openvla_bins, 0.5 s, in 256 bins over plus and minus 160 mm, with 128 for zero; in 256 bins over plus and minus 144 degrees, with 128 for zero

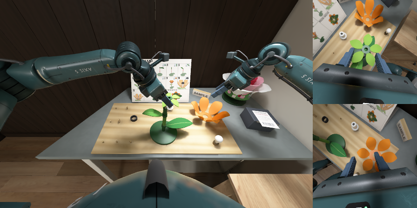R 282 -58 486, -36 46 82, 64 -51 57, 55. L 37 -21 417, 52 47 71, 37 63 -69, 62. Base. Head 0 42. Camera 513, 0 -74 -67

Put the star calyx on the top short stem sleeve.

128 128 128 128 128 128 127 120 135 129 128 128 127 132 128 128 128 128 128
